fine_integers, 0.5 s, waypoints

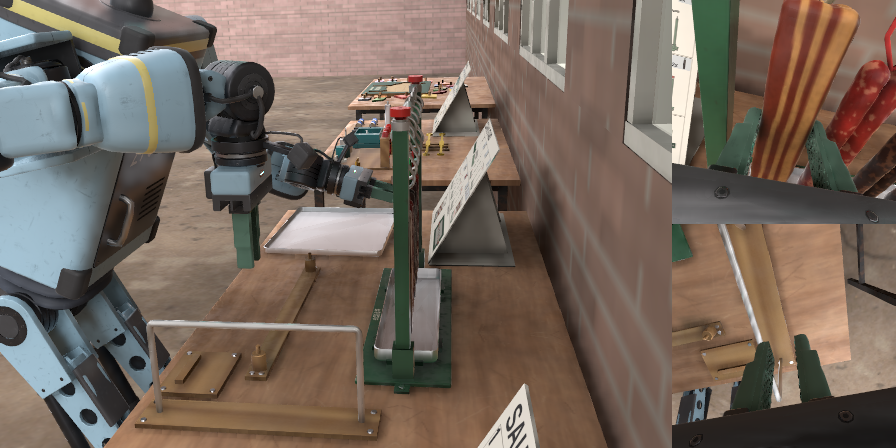R 372 -356 272, 0 0 -100, 1 -100 0, 20. L 525 231 195, 96 0 -26, 0 -100 0, 41. Base. Camera 633 -1212 576, -16 94 -29, 99 16 -4
37210,-35597,27204,-31413,-120,19,2006,52535,23052,19532,24947,63,19049,4069,0,0,0

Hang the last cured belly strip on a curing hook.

37208,-35581,27203,-31411,-122,15,2006,53974,22993,17070,24921,64,19064,3084,1,-5,1
